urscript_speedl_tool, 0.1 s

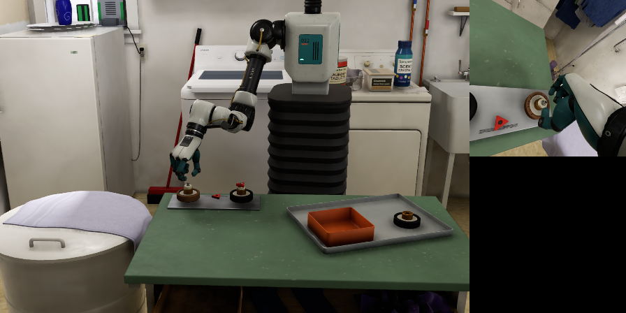R -151 595 1593, 1 100 1, -55 1 -84, 18, tips 17 23 106, 17 70 107, 6 44 74, -10 40 66, -21 40 59. Base. Camera 1494, 0 31 95, 100 1 0

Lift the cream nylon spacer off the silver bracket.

speedl(in_tool([0.005, 0.000, 0.002, 0.00, 0.00, 0.00]), a=5)
rq_move(206)
set_thumb([0.000, 0.000, 0.000])
set_index([0.000, 0.000, 0.000])
set_middle([0.000, 0.000, 0.000])
set_ring([0.000, 0.000, 0.000])
set_little([0.000, 0.000, 0.000])
set_base([0.000, 0.000, 0.00])
